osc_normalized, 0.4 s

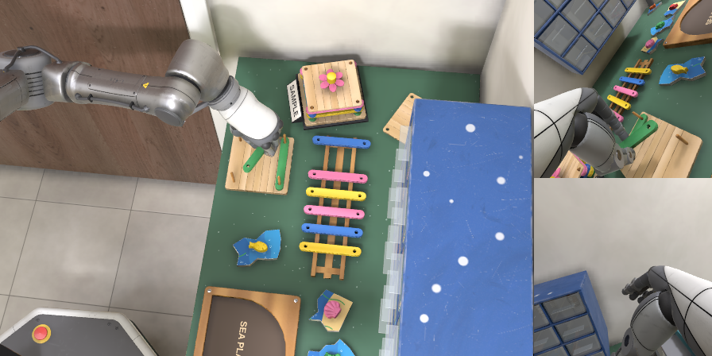R 580 -91 397, 53 58 -63, 81 -56 17, 104, tips 9 -10 133, 25 112 135, 7 113 135, -11 113 131. L 487 462 69, 7 12 -99, -88 47 0, 4, tips 16 -36 134, 17 -63 135, 7 -49 68, -11 -47 60. Base. Camera 649 -185 1348, -10 41 -90, 99 9 -7

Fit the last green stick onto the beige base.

[0.001, -0.002, -0.001, 0.000, 0.000, 0.000, -1.00, 0.000, 0.000, 0.000, 0.000, 0.000, 0.000, 0.000, 0.000, 0.000, 0.000, 0.000, 0.000, -0.240, -0.020, 0.001, 0.005, 0.002, 0.470, 1.00, 0.000, 0.000, 0.000, 0.000, 0.000, 0.000, 0.000, 0.000, 0.000, 0.000, 0.000, 0.000, 0.000, 0.000, 0.000]
